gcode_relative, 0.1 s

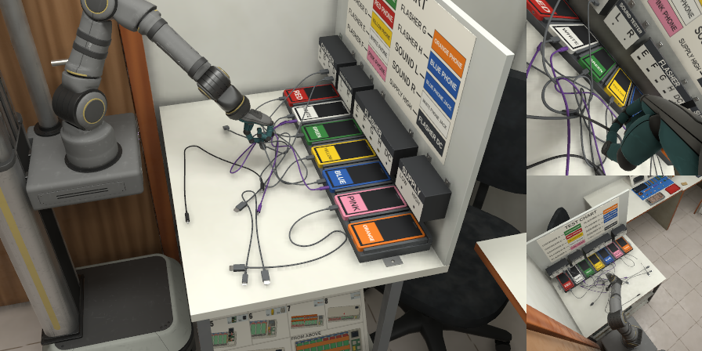R 488 -120 896, -1 -7 -100, 99 -10 0, 0, tips 15 34 90, 17 41 91, 6 38 53. Base. Camera 253 -1234 1760, 16 74 -65, 97 -22 -1

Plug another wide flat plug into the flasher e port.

G91 G1 X2.1 Y2.2 Z0.3 A3.7 B-0.3 C0.3 S0.0
